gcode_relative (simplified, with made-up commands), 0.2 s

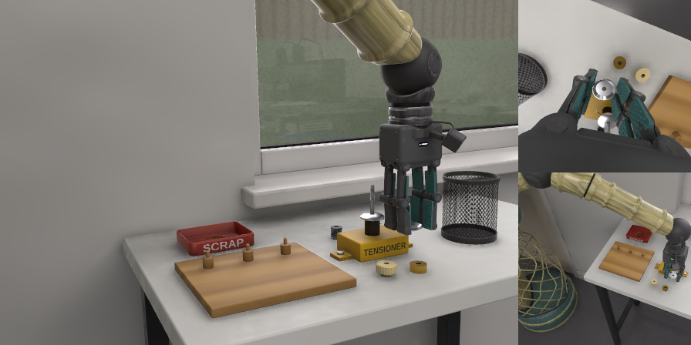R 797 -763 1002, 0 -2 -100, -73 69 -1, 36. Base. Camera -8 -852 1222, 91 38 -18, 38 -92 -4

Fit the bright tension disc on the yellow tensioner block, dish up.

G91 G1 X0.4 Y1.1 Z15.3 A0.2 B0.1 C2.8 S31.4
